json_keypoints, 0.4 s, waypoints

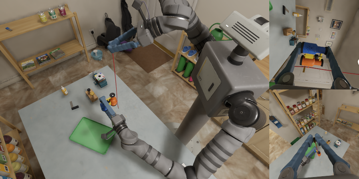R 578 1 613, 86 -12 -50, -14 -99 0, 8. L 659 22 237, 50 -86 0, 0 0 100, 91. Camera 550 498 1003, -8 -59 -80, -99 10 2
{"right": {"points": [475.3, 15.4, 673.2, 580.1, 14.7, 613.1, 576.2, -12.8, 613.2]}, "left": {"points": [598.4, 126.2, 236.9, 658.5, 22.5, 292.9, 658.9, 22.3, 181.7]}}

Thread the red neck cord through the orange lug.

{"right": {"points": [475.3, 15.7, 673.0, 580.1, 15.1, 612.9, 576.3, -12.5, 613.0]}, "left": {"points": [604.2, 125.0, 242.0, 664.3, 21.3, 293.4, 664.6, 21.0, 191.4]}}
